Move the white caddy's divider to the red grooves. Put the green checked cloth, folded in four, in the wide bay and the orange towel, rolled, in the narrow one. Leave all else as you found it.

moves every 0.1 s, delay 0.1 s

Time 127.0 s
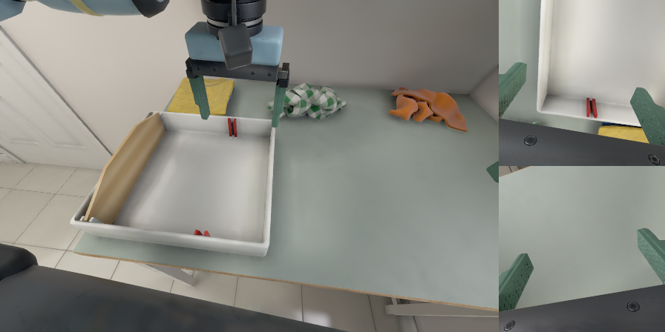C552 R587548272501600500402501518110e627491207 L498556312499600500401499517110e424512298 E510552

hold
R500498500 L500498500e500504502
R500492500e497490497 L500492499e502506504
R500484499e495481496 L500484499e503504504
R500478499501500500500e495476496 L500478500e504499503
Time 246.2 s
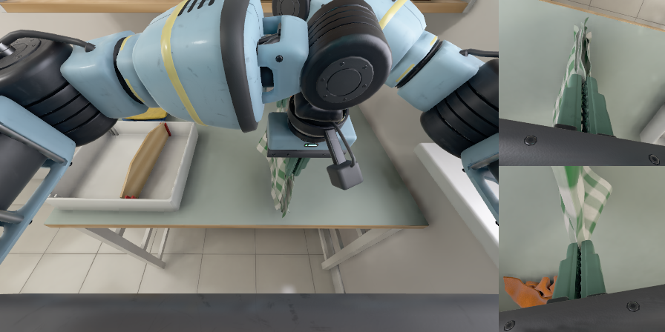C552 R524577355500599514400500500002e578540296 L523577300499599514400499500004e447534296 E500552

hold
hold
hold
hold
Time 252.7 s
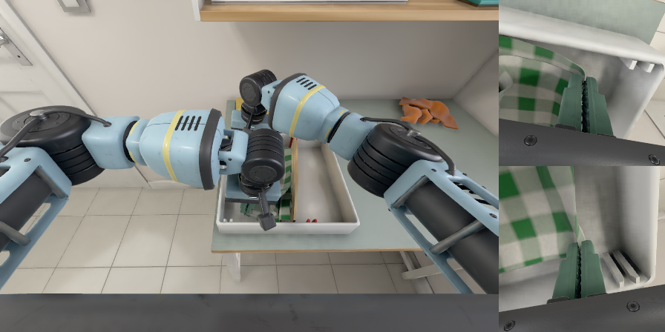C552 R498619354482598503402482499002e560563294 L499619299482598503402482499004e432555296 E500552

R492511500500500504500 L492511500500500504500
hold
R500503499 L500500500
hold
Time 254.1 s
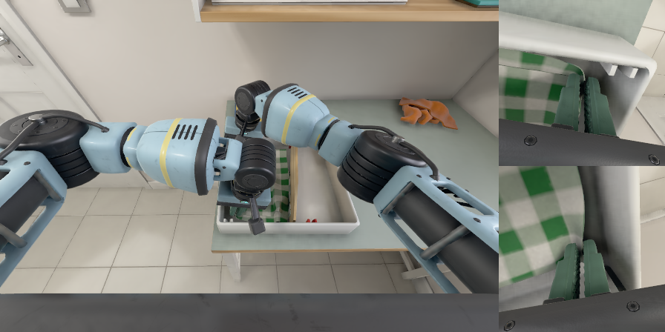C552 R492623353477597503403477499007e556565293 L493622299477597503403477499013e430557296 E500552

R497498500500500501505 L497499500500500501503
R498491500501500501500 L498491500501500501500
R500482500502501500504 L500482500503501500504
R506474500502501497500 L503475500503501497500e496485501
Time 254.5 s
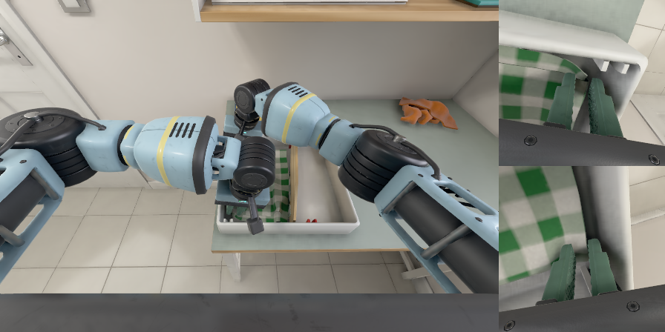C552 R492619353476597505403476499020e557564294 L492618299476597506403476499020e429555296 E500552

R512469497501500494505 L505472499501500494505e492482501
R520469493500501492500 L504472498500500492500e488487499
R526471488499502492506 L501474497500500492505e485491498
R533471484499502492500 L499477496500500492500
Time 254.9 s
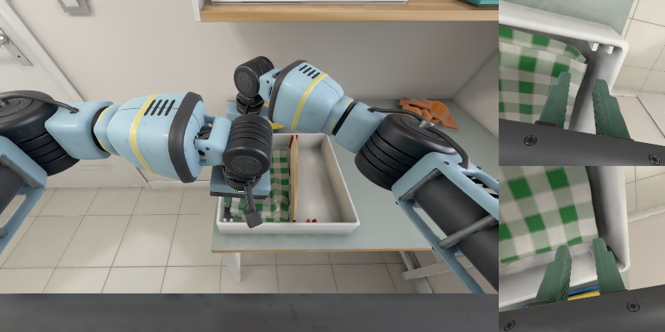C552 R498607351485599506401485500030e562559295 L494607298485599507401485499030e426550296 E500552

R538474479498502492505e535486501 L497479494500500492504
R539475478497502492500e535485498 L496480493500500492500
R539480477497502493500e535489496 L495484492500500494500
R540490474497502496500e540497493 L493488490500500496500
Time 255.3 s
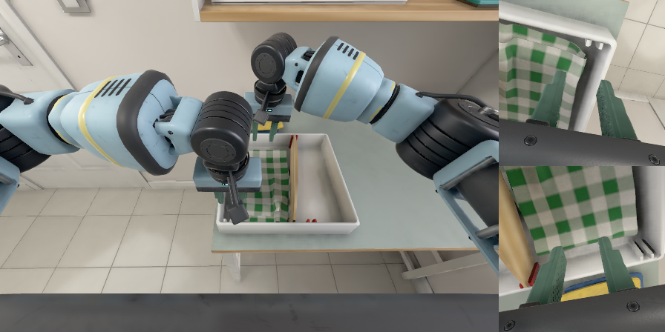C552 R514596342497600505400497504036e577553296 L492598296497600507400497499034e418546294 E500552

R542498473497502498505 L492491487
R543502472497502499500 L491493485
R539504473497502500500 L491495485
R524504482 L493497491
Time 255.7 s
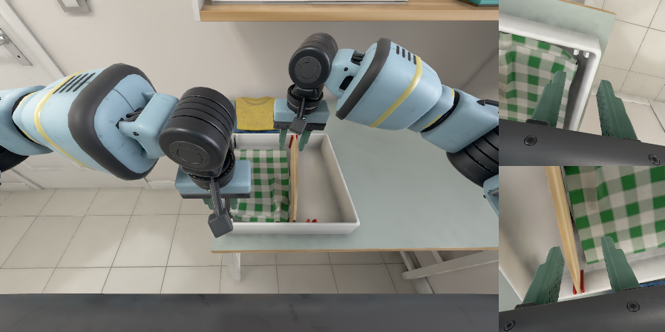C552 R532595330500600502400499507041e595553291 L489594290500600507400500499034e413545293 E500552

hold
hold
L500501500
hold
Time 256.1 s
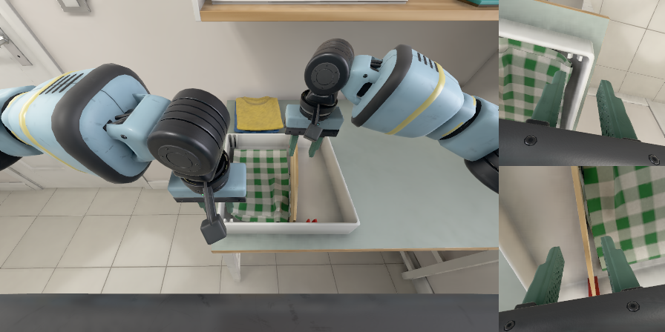C552 R536595327499600500400499508041e602554288 L487594288500600507400500499034e411544292 E500552

hold
R500500500
L501500499
hold
hold
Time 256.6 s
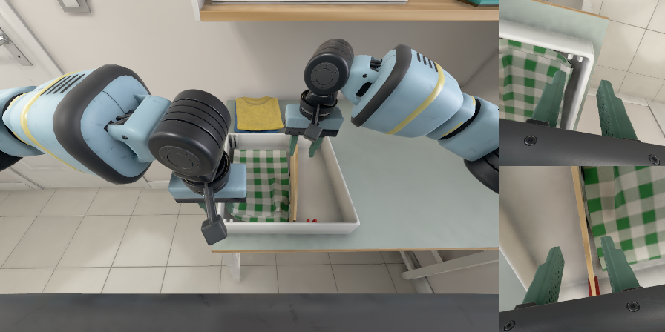C552 R536595327499600500400499508041e602554288 L488594288500600507400500499034e412544292 E500552

hold
R499509500500504499497
R497518501500507499494
R497522501500506500500
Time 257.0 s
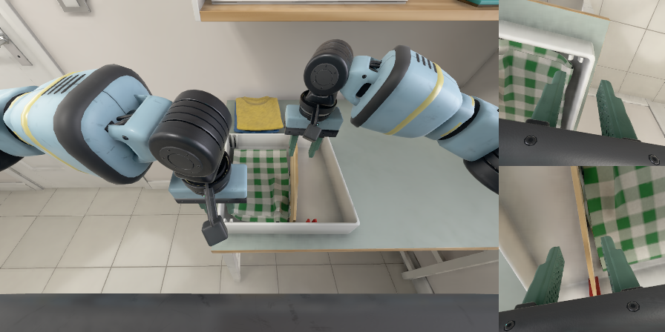C552 R536597327500600500401500510039e601555288 L488594288500600507400500499034e412544292 E500552

R498522501500504500496
R499523500e499508499
R500522500500501500500
R500514500
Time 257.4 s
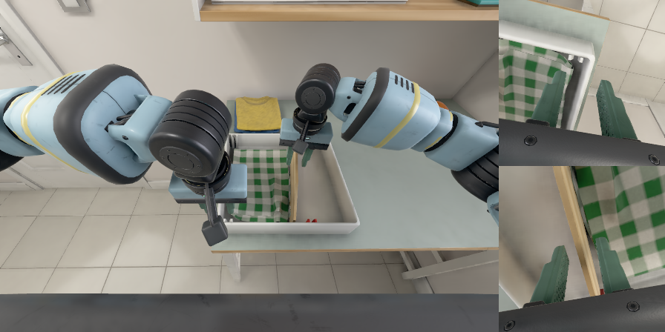C552 R535607327500600500401500516031e600559288 L488594288500600507400500499034e412544292 E500552

R500505500
hold
hold
R500500500500500500470
hold
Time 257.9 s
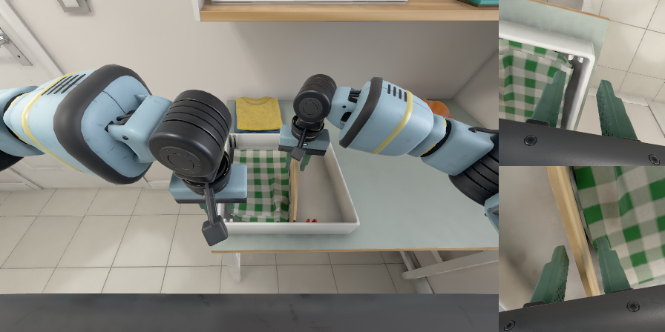C552 R535610327500600500401500517031e600561287 L488594288500600507400500499034e412544292 E500552

hold
hold
hold
hold
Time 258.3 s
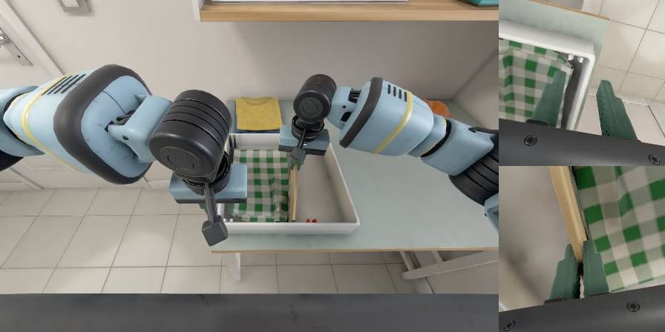C552 R535610327500600500401500517006e600561287 L488594288500600507400500499034e412544292 E500552

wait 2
R500490500
R500480500
R500474500
R500475499
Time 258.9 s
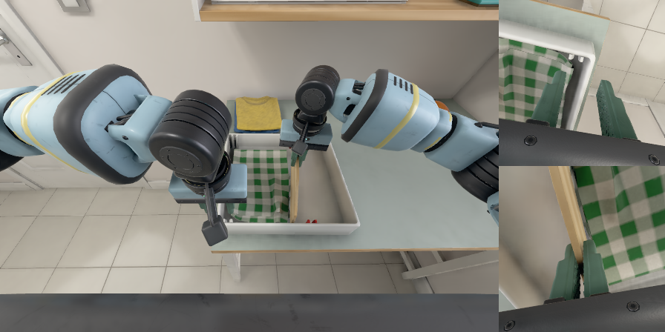C552 R535605327500600500401500517006e600559287 L488594288500600507400500499034e412544292 E500552

R500476500
R501477500500499500500
R505480499500495500500
R509485499500492500500
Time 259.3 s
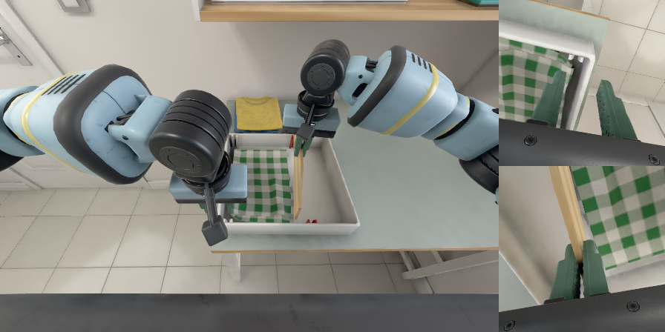C552 R535595327500600500401500515006e600555288 L488594288500600507400500499034e412544292 E500552

R512494500500491500500 L500500500
R511503500500491500500
R507504500
Re504497498
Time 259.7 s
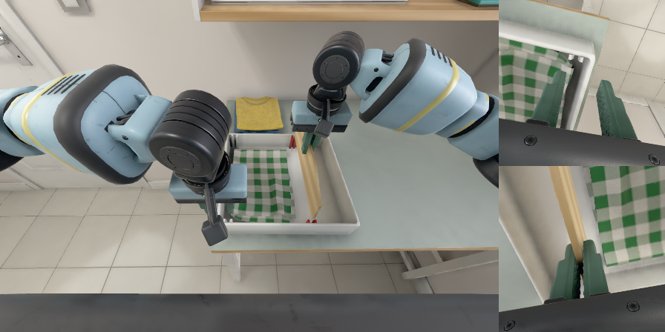C552 R540593327500600500400500502006e604553287 L488594288500600507400500499034e412544292 E500552

R500500500
hold
hold
R500502500500499500500
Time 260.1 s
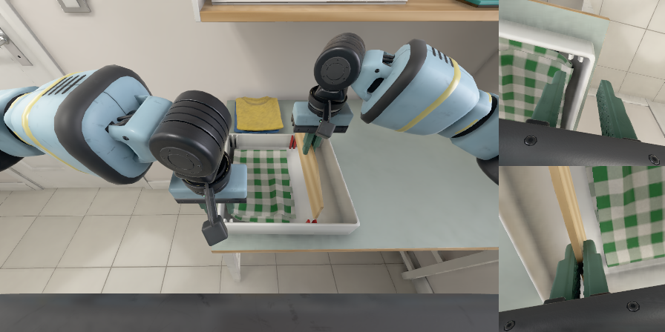C552 R540593327500600500400500503006e604553287 L488594288500600507400500499034e412544292 E500552

R499505499
R499506499
R500505500
R500505500
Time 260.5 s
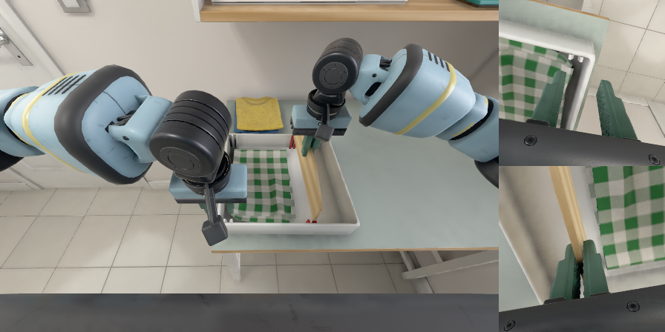C552 R540596327500600500400500502006e604554287 L488594288500600507400500499034e412544292 E500552

R500506499
R500506499
R500505500
R500504500
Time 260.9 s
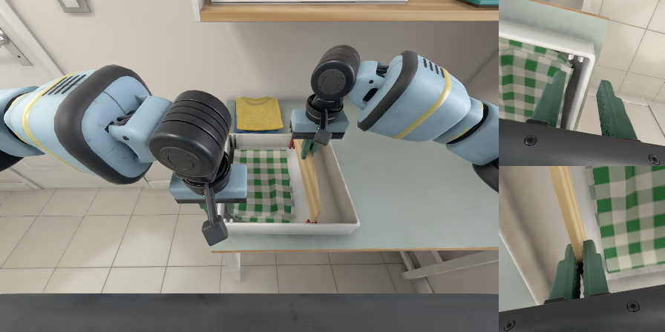C552 R540598327500600500400500502006e605555286 L488594288500600507400500499034e412544292 E500552

hold
hold
R499501499
R499507499
R500515499500500501500
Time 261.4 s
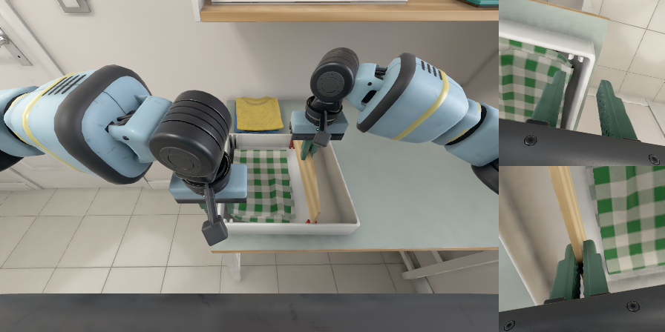C552 R540599327500600500400500502006e604555286 L488594288500600507400500499034e412544292 E500552

R500519499
R500518499
R500516499
R500521499
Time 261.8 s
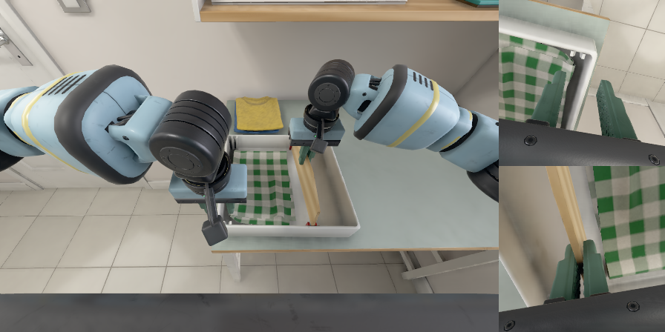C552 R540604327499600500400499502006e605558286 L488594288500600507400500499034e412544293 E500552

R500522499
R500519499
R500516499
hold
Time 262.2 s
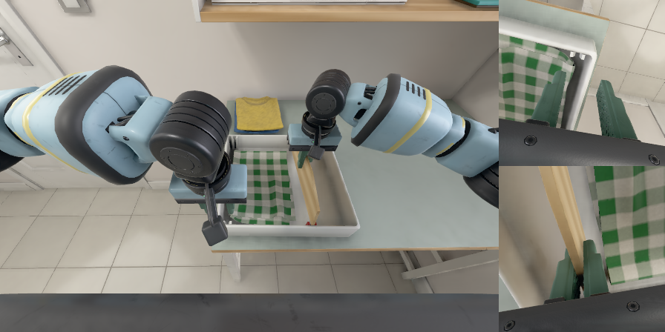C552 R540608327500600501400500502006e605561286 L488594288500600507400500499034e412545293 E500552

hold
R501505499501500500500
R501501499503500500500
R501496500506500499500
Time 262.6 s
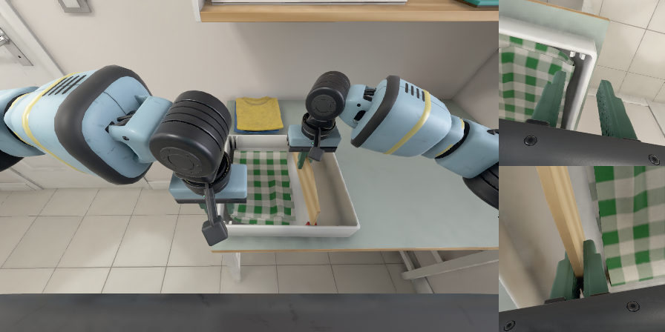C552 R540608327499600501400499502006e605561285 L488594288500600507400500499034e412544292 E500552

R501491500508500499500
R500487500509500500500
R500489500507500500500e506492498
R500493501504500500500
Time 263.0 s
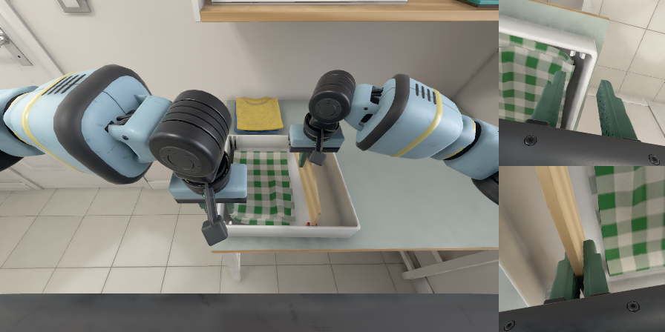C552 R540605327500599511400500502006e607560284 L488594288500600507400500499034e412544292 E500552

hold
hold
hold
R500502500501500500500
R500504500502500500500
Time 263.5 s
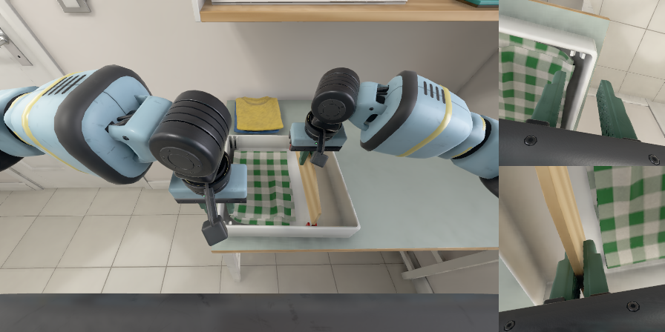C552 R540604327500599514400500502006e608558284 L488594288500600507400500499034e412544292 E500552

R500505500503500500500
R500505500503500500500
R500505500503500500500
R499504500503500500500
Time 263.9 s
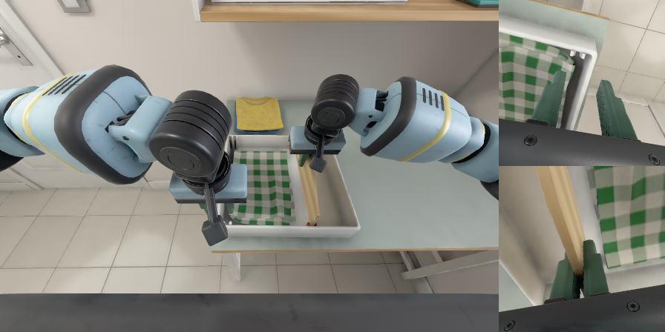C552 R540605327500598518400500502006e609559283 L488594288500600507400500499034e412544292 E500552

R500502500
R500501500
hold
hold
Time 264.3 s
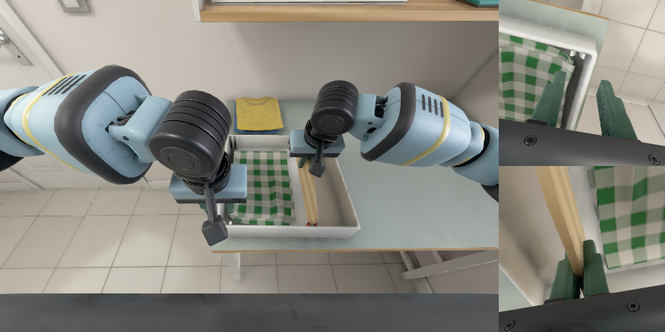C552 R540607327500598521400500502006e610560283 L488594288500600507400500499034e412544292 E500552

R500507500500500499500
R500515500
R500517500
R500514500
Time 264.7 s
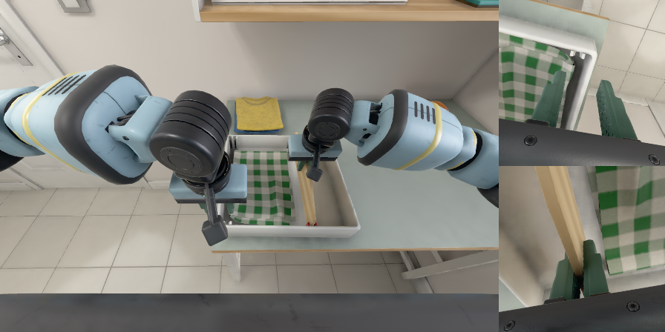C552 R540611327501598521400500502006e609561282 L488594288500600507400500499034e412544292 E500552

R500511500
R500509500
R500505500
hold
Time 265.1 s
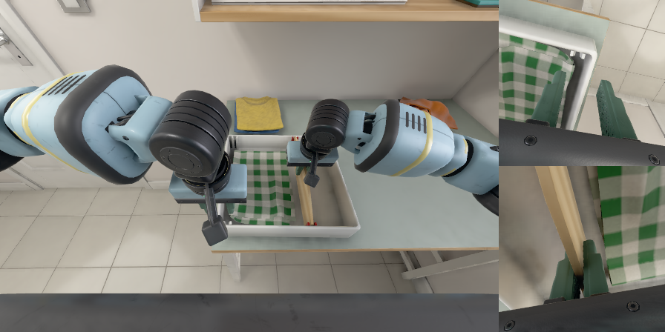C552 R540615327501598522400500502006e609564282 L488594288500600507400500499034e412544292 E500552

hold
R500501500499500500510
R500501500499500500526
R500499500
R500495500500500500507
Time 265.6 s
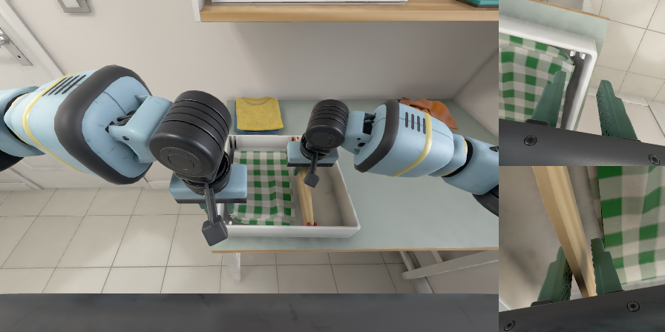C552 R540615327501598521400500502028e609564282 L488594288500600507400500499034e412544292 E500552

R500480498
R500466495500499500503e502481503 L499500500
R497462494500497500500 L497500500500502500500
R493466493499494499500 L492500501501506501503
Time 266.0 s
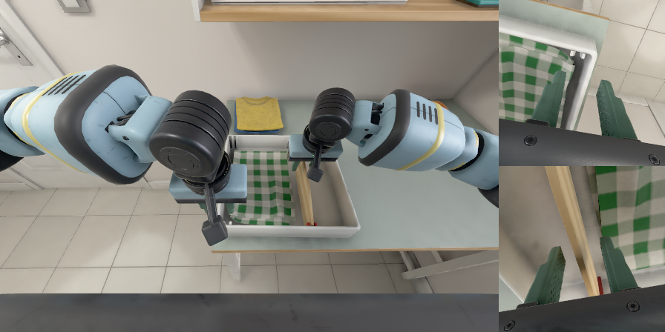C552 R540607326501598521400500502038e610560282 L487594288500600507400500499034e411544292 E500552

R484480492498485497500 L481498502502513502500
R475492491497476496500 L470497503502520503500
R470499491497472496500 L465497504502524503500
R469499491497471496503 L464496504502526504503
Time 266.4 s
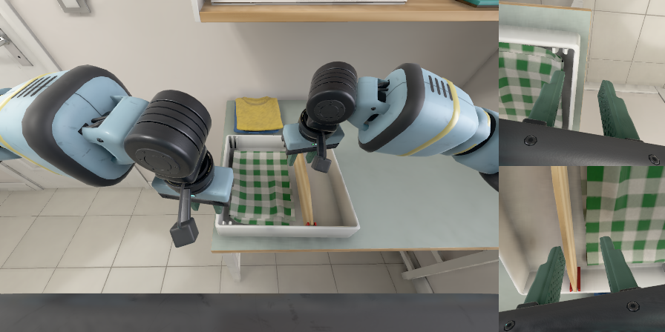C552 R533598322500598519402504479038e605555286 L480593289499600509402497518037e404544289 E500552

R469500491497470496500 L464496504503526504500
R469501490497470496500e475494511 L464496504503526504500
R469501490497471496500 L464497504502526504500
R469500491497471496500 L464496504502526504503e467495470
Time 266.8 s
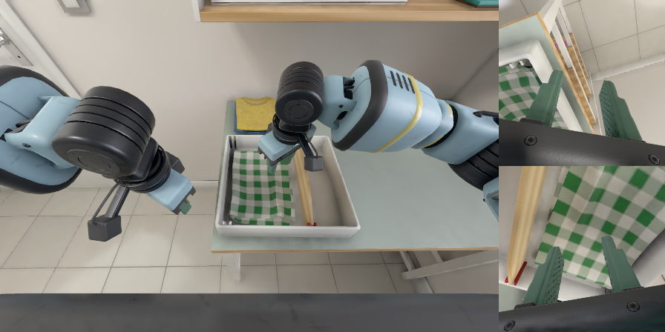C552 R520598318499599514422508438041e594554291 L464592290498599514417491555040e388543279 E500552

R470500491497470496500 L464496504503526504500
R470500490497470496503 L464496504503526504500
R470500491497471496500 L464497504502526504500
R472500492497473496500 L466497504502524504500
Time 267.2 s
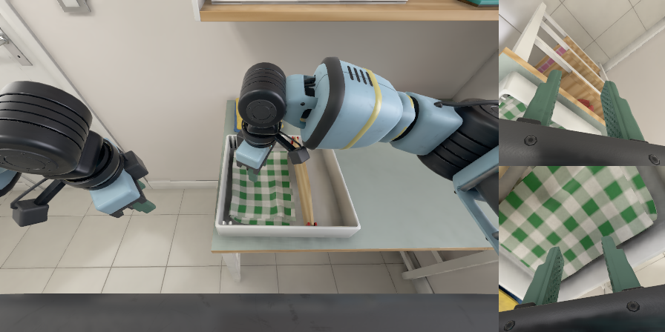C552 R506598314500600509457508410042e582552295 L448590292499598518445484582043e374542265 E500552

R483500494498483498500 L479498502502515503500
R495500498500494500500
hold
hold
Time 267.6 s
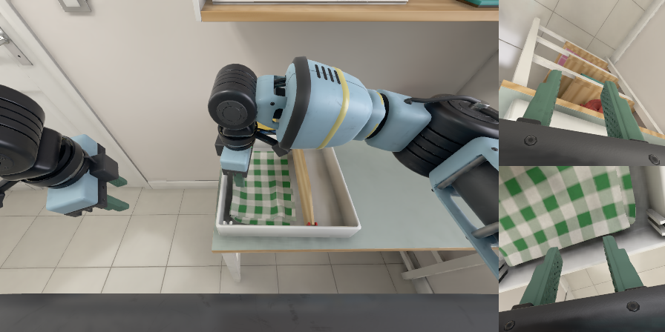C552 R499598312502600507483507402044e574551296 L439589293500598521466480592043e367543255 E500552

hold
L499500500
hold
R500500500
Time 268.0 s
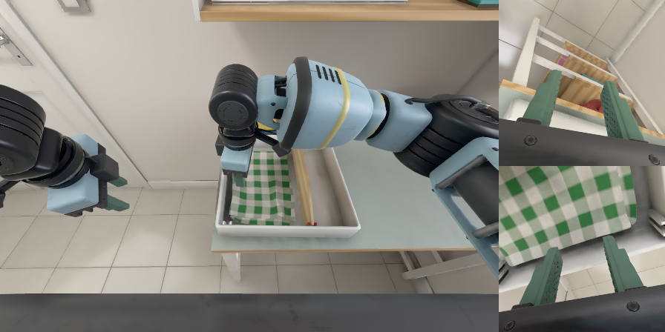C552 R499598312501600507483507402044e574551296 L439589293500598521466480592043e367543255 E500552

hold
hold
hold
L500500501
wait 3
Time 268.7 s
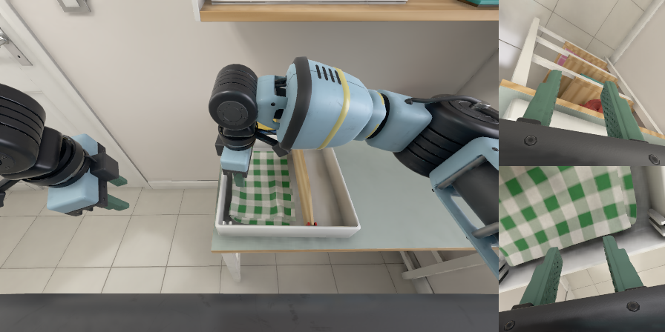C552 R499598312501600507483507402044e574551296 L439589293500598521466480592043e367543255 E500552

B500499500
B501497499
B503494498
B505491497
B507488496
